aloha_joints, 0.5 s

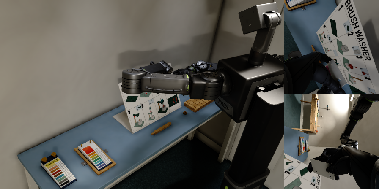R joints 48 27 -70 100 -58 28 59, 452 119 289, 46 76 -47, -63 65 43, 0, tips 12 34 105, 20 45 105, 5 44 106, -9 36 47, -18 35 42. L joints 87 63 -105 127 -120 53 16, 477 153 270, 57 -70 -43, 12 -45 88, 81, tips 13 9 103, 20 -87 104, 5 -89 105, -8 -34 55, -18 -33 50. Torso joints 862. Base. Camera -639 964 1157, 69 -43 -58, -48 -88 8
[1.512, 1.094, -1.833, 2.222, -2.092, 0.920, 0.283, 1.00, 0.013, 0.009, 0.103, 0.020, -0.087, 0.104, 0.005, -0.089, 0.105, -0.008, -0.034, 0.055, -0.018, -0.033, 0.050, 0.835, 0.479, -1.213, 1.738, -1.004, 0.497, 1.036, 0.00, 0.012, 0.034, 0.105, 0.020, 0.045, 0.105, 0.005, 0.044, 0.106, -0.009, 0.036, 0.047, -0.018, 0.035, 0.042, 0.862, 0.000, 0.000, 0.000]

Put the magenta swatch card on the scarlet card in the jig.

[1.512, 1.095, -1.833, 2.223, -2.093, 0.921, 0.283, 0.77, 0.013, 0.001, 0.106, 0.019, -0.076, 0.106, 0.005, -0.079, 0.105, -0.008, -0.034, 0.055, -0.018, -0.033, 0.049, 0.835, 0.479, -1.214, 1.738, -1.005, 0.496, 1.036, 0.00, 0.013, 0.043, 0.102, 0.020, 0.042, 0.104, 0.004, 0.039, 0.103, -0.009, 0.036, 0.047, -0.018, 0.035, 0.042, 0.862, 0.000, 0.000, 0.000]
